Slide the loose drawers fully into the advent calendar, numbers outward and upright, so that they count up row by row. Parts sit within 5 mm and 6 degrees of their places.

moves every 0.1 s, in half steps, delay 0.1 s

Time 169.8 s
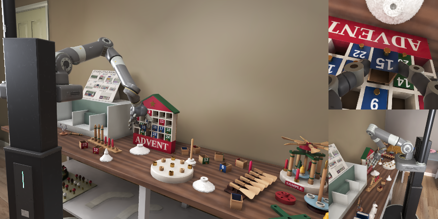C509 R469583591526587542408508539037t500469676i530595676m500529678r470595676e395456609

hold
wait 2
R501500502501500502500
R503500505
R504500507501500502500
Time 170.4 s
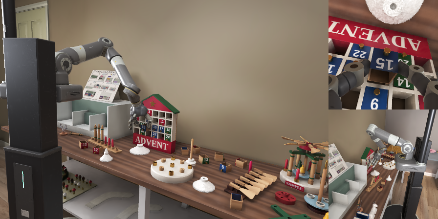C509 R469583592525587543408508539037t500469676i530595676m500529678r470595676e396456609

R505500509
R506500510
R506500510
R505500511
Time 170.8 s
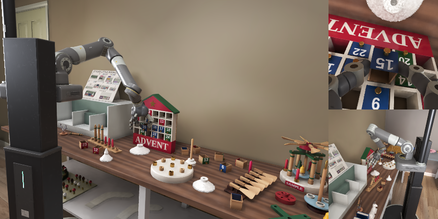C509 R470583594525587543408507539037t500469676i530595676m500529678r470595676e396456609

R505498509
R505498509
R506500510
R506500510
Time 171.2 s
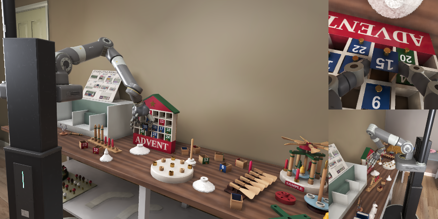C509 R471583596525587543408507539037t500469676i530595676m500529678r470595676e395456609

hold
hold
hold
R500500500
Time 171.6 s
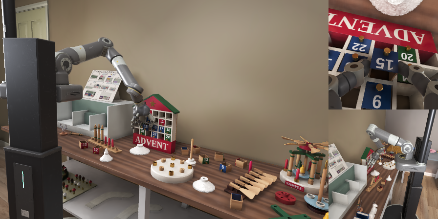C509 R472583597525587543408507539037t500469676i530595676m500529678r470595676e395456609

Rt500525491m500461483
Rt500510497m500484495
Rt500499500m500501500
Rt500498500m500501500
Rt500497500m500502500
Rt500496500m500503500
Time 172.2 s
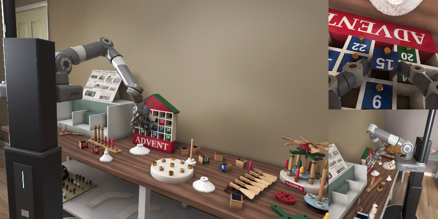C509 R472583597525587543408507539043t500466676i530595676m500532679r470595676e395456609

Rt500493500i500514493m500507500r500513493
Ri500520489m500505500r500520489
Rt500497500i500520488m500503499r500520488
Ri500516489m500500499r500512492
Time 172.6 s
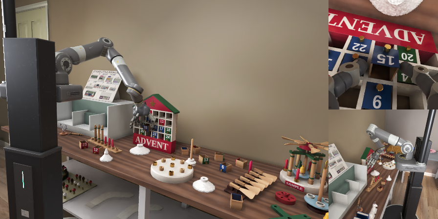C509 R472583597525587543408507539054t500461676i530615665m500538678r470614665e395456609

R499500498i500511491r500513490
R490500483i500507494
R479500466
R471500461502498499500i500503497e507500496
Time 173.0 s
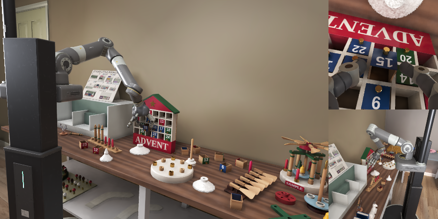C509 R469583592525587543408507539053t500461676i530620661m500537678r470624657e396456609

R466502467503496498500e510502494
R467506485506494499500e511502495
R471506502508494498500i500503497
R477508512510494496500
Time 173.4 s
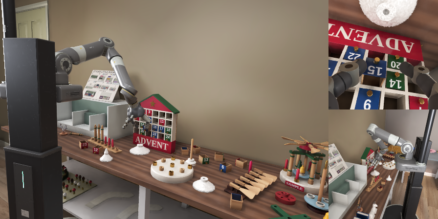C509 R463584589525584548407507536053t500461676i530619662m500537678r470624657e398456608

R481506519510492496500i500503497
R498502527i500503497
R515500536i500503497
R523498537
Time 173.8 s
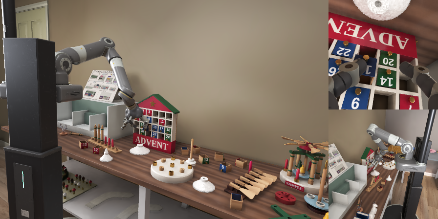C509 R463584596524582552406507533053t500461676i530616665m500537678r470624657e398456608

R521496534i500505496
R517496525i500506495
R509498515i500505496
R504500507i500505496
